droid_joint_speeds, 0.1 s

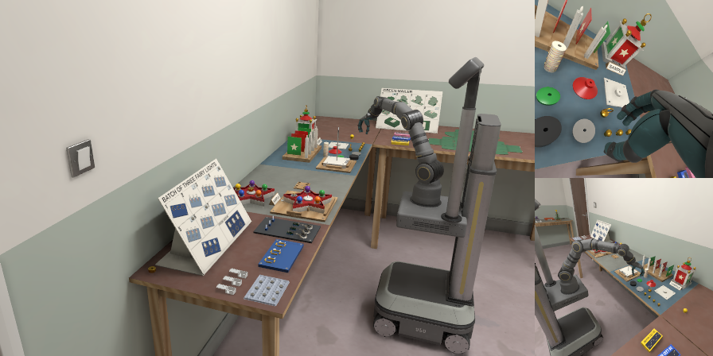R joints 28 25 -29 70 22 52 -18, 445 -388 932, 0 0 -100, 76 -65 0, 36, tips 12 15 104, 20 64 105, 5 64 105. Torso joints 351. Base. Camera 63 2171 1640, 33 -87 -37, -93 -36 -1

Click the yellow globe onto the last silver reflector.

[0.00, 0.00, 0.00, 0.01, 0.00, -0.01, 0.00, 0.55, 0.000, 0.000, 0.000, 0.000, 0.000, 0.000, 0.000, 0.000, 0.000, 0.000, 0.092, -0.304, 0.01]
